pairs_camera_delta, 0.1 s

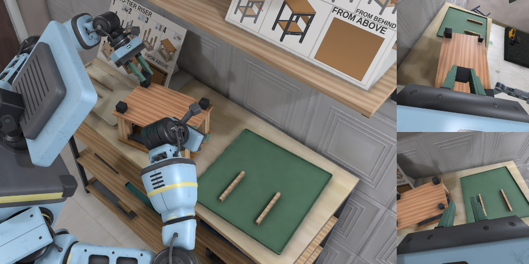R 5 3 1171, 46 -2 89, 79 46 -40, 36. L -179 -193 1395, 59 78 21, -59 59 -55, 28. Base. Camera 1158, 1 -67 -74

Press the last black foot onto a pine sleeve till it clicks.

R: position x=+0 y=+0 z=+0 rotation rx=+0.0 ry=-0.1 rz=+0.0 | L: position x=+37 y=+34 z=-40 rotation rx=+0.0 ry=-1.0 rz=-1.8 grip=-28 | base forward=+0 left=+0 turn_left=+0.0
